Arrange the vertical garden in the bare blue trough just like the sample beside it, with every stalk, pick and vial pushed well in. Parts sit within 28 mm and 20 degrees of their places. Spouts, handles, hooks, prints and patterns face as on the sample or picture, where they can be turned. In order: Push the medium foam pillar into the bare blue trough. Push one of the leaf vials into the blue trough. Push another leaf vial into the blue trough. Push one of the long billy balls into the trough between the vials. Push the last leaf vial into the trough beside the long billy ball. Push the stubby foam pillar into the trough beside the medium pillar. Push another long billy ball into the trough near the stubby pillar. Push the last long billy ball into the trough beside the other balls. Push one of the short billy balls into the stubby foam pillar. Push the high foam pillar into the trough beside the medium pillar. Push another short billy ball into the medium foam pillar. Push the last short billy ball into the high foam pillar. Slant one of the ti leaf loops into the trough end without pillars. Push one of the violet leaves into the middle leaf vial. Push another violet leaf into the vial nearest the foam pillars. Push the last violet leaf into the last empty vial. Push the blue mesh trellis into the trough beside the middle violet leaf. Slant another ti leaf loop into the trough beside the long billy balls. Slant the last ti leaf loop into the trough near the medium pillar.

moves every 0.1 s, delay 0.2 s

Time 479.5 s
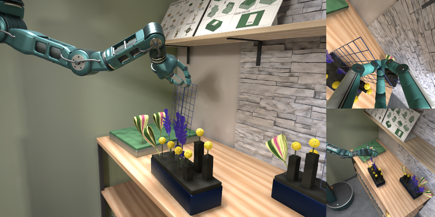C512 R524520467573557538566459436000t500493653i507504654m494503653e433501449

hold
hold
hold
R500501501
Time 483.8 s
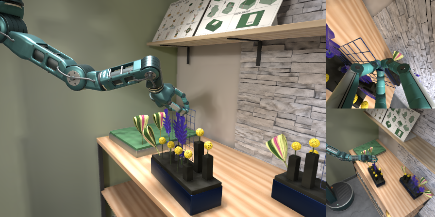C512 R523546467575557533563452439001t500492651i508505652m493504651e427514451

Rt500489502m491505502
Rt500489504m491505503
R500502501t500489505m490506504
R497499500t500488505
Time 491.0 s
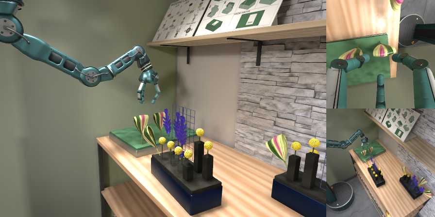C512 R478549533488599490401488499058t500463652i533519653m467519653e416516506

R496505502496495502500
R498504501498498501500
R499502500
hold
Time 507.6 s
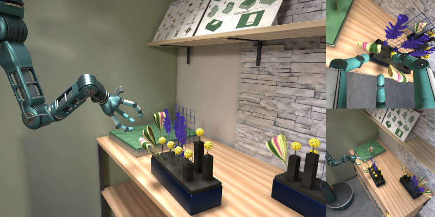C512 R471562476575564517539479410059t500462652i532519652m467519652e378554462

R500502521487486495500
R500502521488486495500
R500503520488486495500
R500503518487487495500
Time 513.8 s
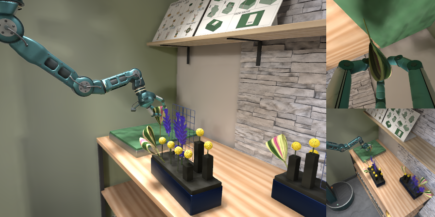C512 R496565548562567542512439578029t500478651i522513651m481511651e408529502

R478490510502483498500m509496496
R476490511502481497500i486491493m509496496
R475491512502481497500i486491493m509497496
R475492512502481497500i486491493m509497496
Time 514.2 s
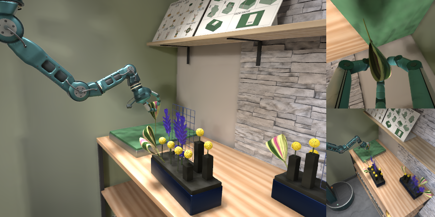C512 R487560552553564556493437578028t500478650i521512651m482511650e403535499

R474492512503481497500m509497496
R473492511503481497500m509497496
R472492510502481497500i487491494m509497497
R471492509502481497500i487491494m509497497
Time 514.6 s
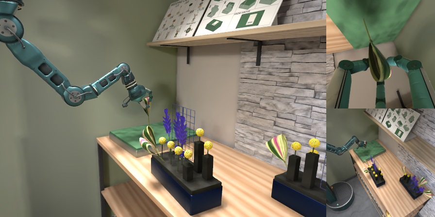C512 R476556557538559571469436570028t500478650i521512651m482511650e398540496

R470493508502480497500i487491494m509497496
R469493507502480498500i487491494m509497496
R468493506502481498500i487491494m509497496
R467493504502481497500i487491494m509497496
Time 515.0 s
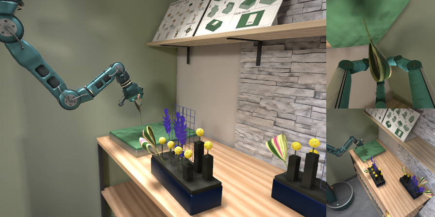C512 R463553561519556580448436557027t500478650i521512651m482510650e395543493

R465494503502481497500i487491494m509497496
R464494501503481498500i487491494m509497496
R463494499503481498500i487490494m509498496
R463494497502481497500i487490493m509498496
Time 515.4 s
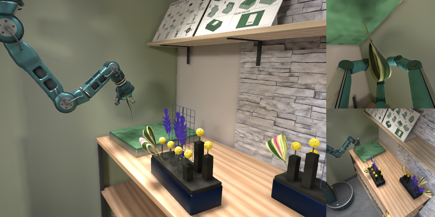C512 R448550563499554584432437539027t500479650i521512651m482510650e391546491

R462494495502481497500i487490493m509498496
R460495494502480497500i487490493m509498496
R459496491502481498500i487490493m509498496
R459496489502482498500i487490493m509498496
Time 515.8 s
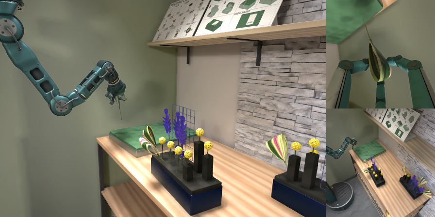C512 R431547561478552583422440517027t500478650i520512650m482510650e386548488

R462497487502483498500i487490493m509498496
R466499488502486498500i487490493m509498496
R475503490501490499500i487490493m509498496
R484505493500494500500i487490493m509498496
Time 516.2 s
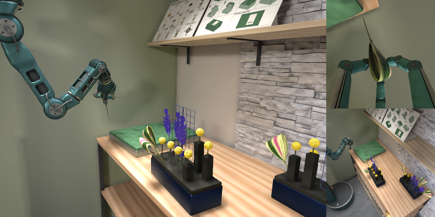C512 R414546557459551576418443495027t500478650i520512650m482510650e381551485

R493504496500497500500t501506498i487490493m509498496
Rt501506498i487490493m509498496
R500500500t501506498i487489493m508498496
Ri487489493m508498496
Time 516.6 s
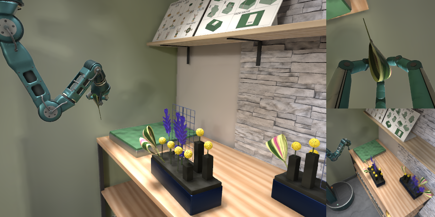C512 R408548554454551573418443488027t500478650i520512650m482510650e379552483

Rt501506497i487489493m508498496
Ri487489493m508498497 B500500496
Rt501506498i487489493m508498497 B500500489
Rt501505498i486489493m508498497 B500500479
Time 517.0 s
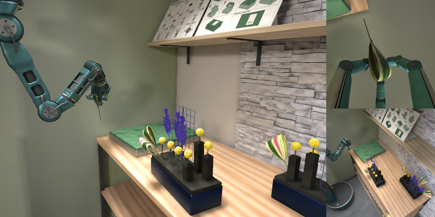C512 R408547554454551573419443488027t500479650i520512650m482510650e379552483

Rt501505498i486489493m508498497 B500500471
Rt501506498i487489493m508498497 B500500463
R501500499t501506498i487489493m508499497 B500500456
Rt501506498i487489493m508499497 B500500448
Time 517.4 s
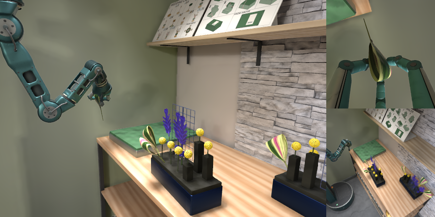C512 R414547549459551576418443493027t500478650i520512650m482510650e381552480

Rt501506497i486489493m508499497 B500500442
Rt501506497i486489493m508499497 B500500435
Rt501506497i486489492m508499497 B500500430
Rt501506498i486489493m508499497 B500500425
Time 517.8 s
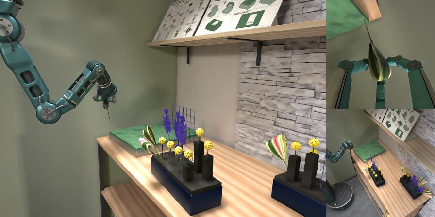C512 R427548536471551581418443506027t500479650i520512650m482510650e384552472

Rt501506498i486489493m508499497 B500500423
R500499499500501500500t501506498i486489493m508499497 B500500419
Rt501506497i486489492m508499497 B500500416
Rt501506497i487489492m508499497 B500500415
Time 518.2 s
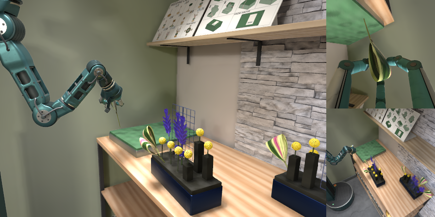C512 R443547514490551586421443524027t500479651i520512650m482510650e386552461

R500500500t501506497i487489492m508499497 B500500414
Rt501506497i487489493m508499497 B500500414
Rt501506497i488489493m508499497 B500500415
R500500500i488489493m508499497 B500500417
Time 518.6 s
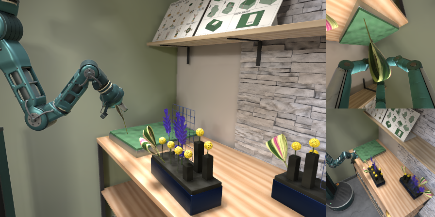C512 R454547486512551585430443543027t500479650i520512650m482510650e386552449

Rt501506498i487489493m508499497 B500500420
Rt501506498i487489493m507499497 B500500423
Rt501506498i487489493m507499497 B500500428
Rt501506497i487489493m507499497 B500500433
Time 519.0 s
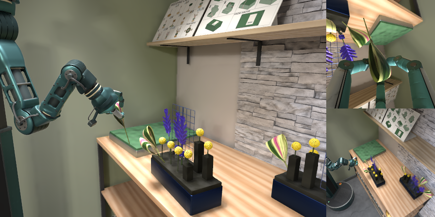C512 R458547458532551580443443559027t500479650i520512650m482510650e383552438

R500500501t501506497i487489493m507499497 B500500438
Rt501506497i487489493m507499497 B500500445
Rt501506498i487489494m507499498 B500500452
Rt501506498i487489493m507500498 B500500460
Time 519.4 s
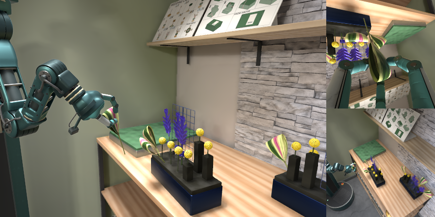C512 R456547435547551572455443569027t500479650i520512650m482511650e378552430

Rt501506498i486488493m507500498 B500500467
R500500501t501506497i486488492m507500497 B500500475
Rt501506497i487488492m507500497 B500500483
R501500501500499500500t501506498i487488493m507500498 B500500492
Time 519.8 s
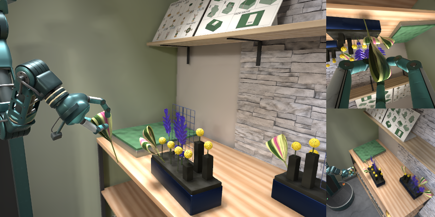C512 R452547422555551567463443574027t500479650i520512650m482511650e375552426

R501500501t501506498i488488493m507500498 B503500499
Rt501506498i488488493m507500498 B510500504
Rt501506498i487488493m507500498 B520500509
Rt501506497i487488492m507500497 B529500513
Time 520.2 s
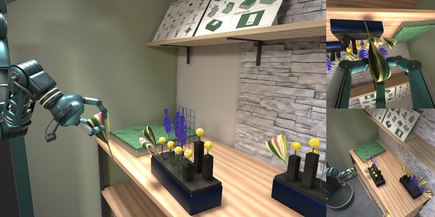C512 R452547419556551566464443574027t500479650i520511650m482511650e377552425

Rt501506497i487488493m507500497 B538500516
Rt501506497i488488493m507500497 B546501519
Rt501506498i488488493m507500498 B553501522
Rt501506498i488488493m507500498 B559501523
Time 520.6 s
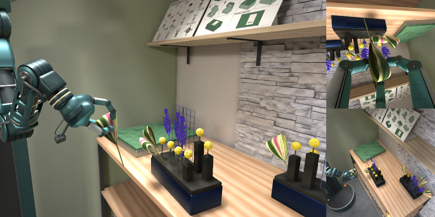C512 R463547415553551568461443573027t500479650i520511650m482511650e390552417

Rt501506498i487488493m507500498 B564501525
R501500500t501506498i487488493m507500498 B568502528
Rt501506497i488488493m507500498 B571502529
Rt501506497i488488493m507500498 B572502527
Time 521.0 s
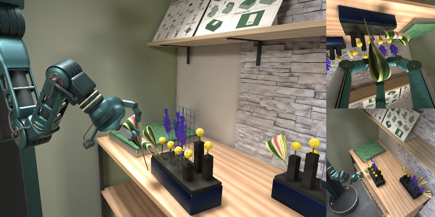C512 R486547409548551571456443570027t500479651i520511650m482511650e413552405

Rt501506497i487488493m507500498 B572502527
Rt501506498i487488493m507500498 B570502528
Rt501506498i488488493m507500498 B568502527
Rt501506498i488488493m507500498 B564502525
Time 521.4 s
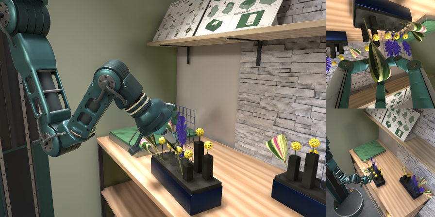C512 R514547402542551575451443566027t500479650i520511650m482511650e441552393

Rt501506497i487487492m507500497 B559501522
Rt501506497i487487492m507500497 B553501519
Rt501506497i488488493m507500497 B546501518
Rt501506497i488488493m507500497 B538501516
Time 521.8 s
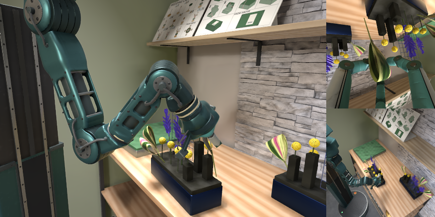C512 R539548399536551578446443562027t500479650i520511650m482511650e465552384

R497499501t501506498i488488493m507500498 B529501511
Rt501506498i488487493m507500498 B519500506
Rt501506498i488487493m507500498 B510500503
Rt501506497i488487493m507500498
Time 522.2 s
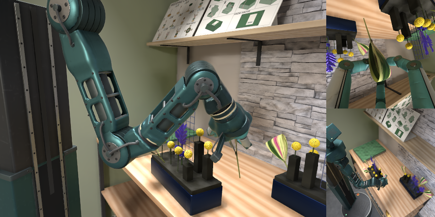C512 R553548398533551580443443560027t500479650i520511650m482511650e478552381

Rt501506497i488487493m507500498
Rt501506497i488487493m507500498
Rt501506498i488487493m507500498
Rt501506498i488487493m507500498
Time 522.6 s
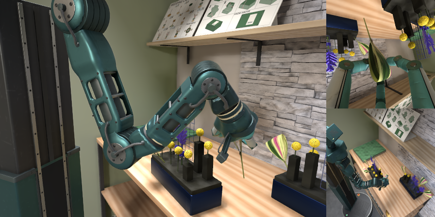C512 R553547398533551580443443560027t500479650i520511650m482511650e478552381

Rt501506498i488487493m507500498
Rt501506497i488487492m507501497
Rt501506497i488487493m507501497
Rt501506497i488487493m507501497
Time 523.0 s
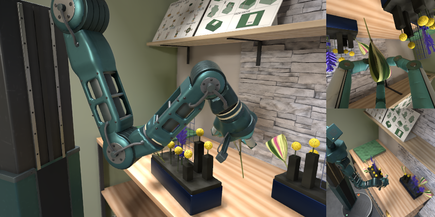C512 R553548398533551580443443559027t500479650i520511650m482511650e479552381

Rt501506497i489487493m507501498
R501500499t501506497i488487493m507501498
R504499497501498500500t501506498i488487493m507501498
R505500495502496501500t501506498i488487493m507501498
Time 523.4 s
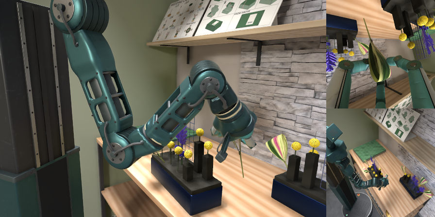C512 R553547398533551580443443559027t500479650i520511650m481511650e479552381

R504504495504493502500t501506498i488487493m507501498
R502507497506490503500t501506497i488487493m507501498
R499509498507487503500t501506497i488487493m507501498
R495509499508486503500t501506497i488487493m507501498
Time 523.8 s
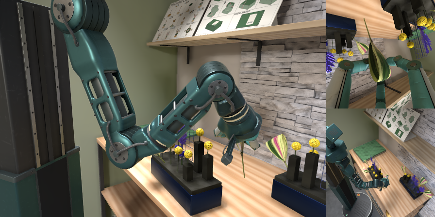C512 R555548397526548584440440552027t500479650i520511650m481511650e482551378

R492507500509485504500t501506498i488487493m507501498
R489506499509484504500t501506498i488487493m507501498
R488505497509483504500t501506498i488487493m507501498
R488505495509484504500t501506497i488487493m507501498
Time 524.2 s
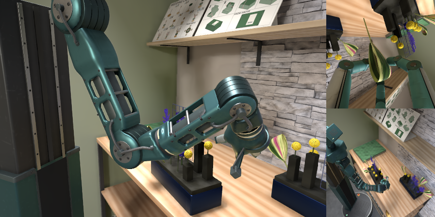C512 R552551397504537593435431531027t500479650i520511650m481511650e486548374

R488504492509484504500t501506497i488487493m507501498
R489505490509485503500t501506497i488487493m507501498
R492508488508487503500t501506498i488487493m507501498
R496511488506489502500t501506498i489487493m507501498
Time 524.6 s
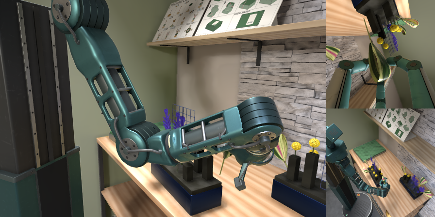C512 R546553394480524595434425505027t500479650i520511650m481511650e491545370

R497511491504492502500t501506498i488487493m507501498
R497511495502495502500t501506497i488486493m507501498
R497507498501497501500t501506497i488486493m507501498
R499502500t501506497i489487493m507501498
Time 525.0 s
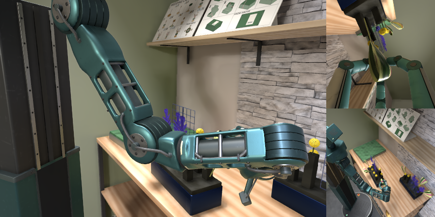C512 R543557390466515593437423489027t500479650i520511650m481511650e495542367

Rt501506498i488486493m507501498
Rt501506498i488486493m507501498
R500501501t501506498i488486493m507501498
R499506503t501506497i488486493m507501498
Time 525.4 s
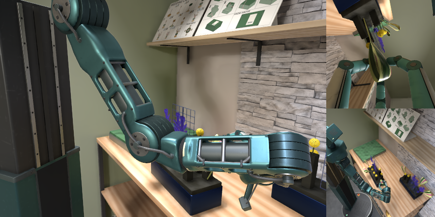C512 R543558390464514592438423488027t500479650i520511650m481511650e495541367

R498511507t501506497i488486492m507501498
R497516510t501506497i488486492m507501498
R496518511500499500500t501506498i488486493m507501498
R496518511t501506497i489487493m507501498
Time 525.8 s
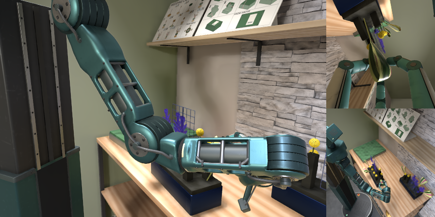C512 R542561391464514592438423488027t500479650i520511650m481511650e494543368

R496518511t501506497i489486493m507501498
R496518510t501506497i489486493m507501498
R497518508501500501500t501506498i489486493m507501498
R497518508503500501500t501506498i489486493m507501498
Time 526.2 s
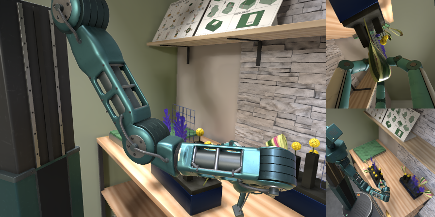C512 R541569396463514592438423487027t500479650i520511650m481511650e492545371

R498518507504500501500t501506498i489486493m507501498
R498517506503501502500t501506498i489486493m508501498
R498514505502501501500t501506498i488486493m508501498
R499509503t501506498i489486493m508501498
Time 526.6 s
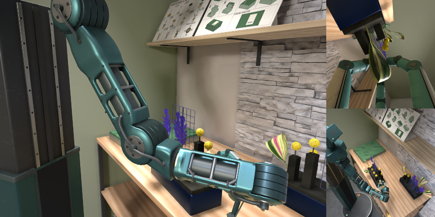C512 R539576399463509592439422483027t500479650i520511650m481511650e492545371

R500504500500500500500t501506497i488486492m508501497
Rt501505497i488486492m508501497
Rt501505497i488486492m508502497
Rt501504498i491491495m505501498
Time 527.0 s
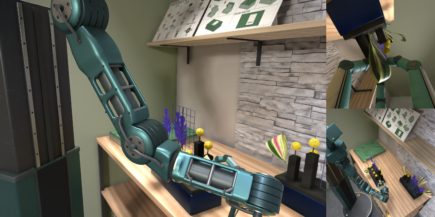C512 R539579400463508593439422483027t500479650i520511650m481511650e492545372

R502501498t500501500i497497499m502500500
R502501497t500499500i501500500m499500500
R502500496i501500500m499501500
R503500495t500498500i501500500m498501500
R504499491t500498500i501501499m498501500
R506498487t500493501i505503500m494504501
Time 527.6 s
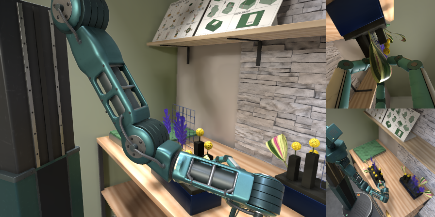C512 R539579400463508593440422483032t500477650i523513651m480512651e493544371

R508497481t500487501i510506500m491505501
R511497476t500485501i508505501m491505501
R512496474t500492501
R511491476t500499501i501501501
